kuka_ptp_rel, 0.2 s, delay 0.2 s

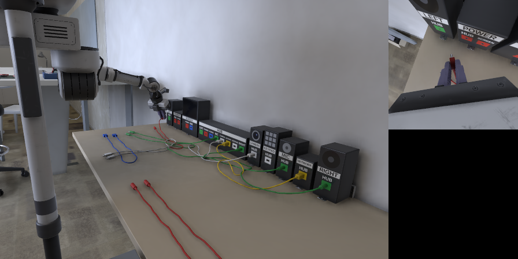R joints -86 97 103 88 -76 -53 -44, 749 445 76, 43 28 -86, 55 -84 0, 11. Torso joints 611. Base. Camera 120 -846 380, 53 81 -25, 84 -54 4

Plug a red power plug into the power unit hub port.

PTP_REL {A1 0.80, A2 -3.29, A3 -2.42, A4 -5.32, A5 -8.20, A6 -0.50, A7 20.29}
GRIP(0.0)
SET_torso({t1 -1.1})
